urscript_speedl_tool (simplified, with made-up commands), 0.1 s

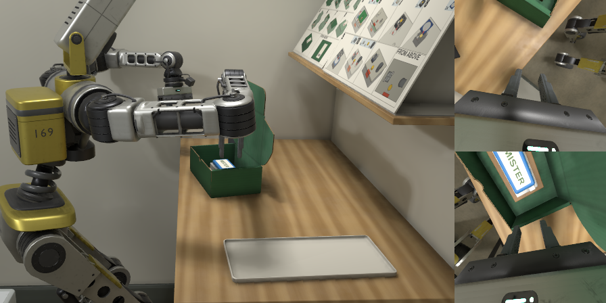R 25 443 1333, 0 100 1, 100 0 9, 40. L -157 440 1647, 11 98 -17, -84 0 -54, 35. Base. Camera 1356, 1 31 95, 100 -3 0

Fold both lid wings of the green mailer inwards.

right: speedl(in_tool([0.000, 0.000, 0.000, 0.00, 0.00, 0.00]), a=5)
right: rq_move(162)
left: speedl(in_tool([0.000, 0.000, 0.000, 0.00, 0.00, 0.00]), a=5)
left: rq_move(173)
set_base([0.000, 0.000, -0.53])
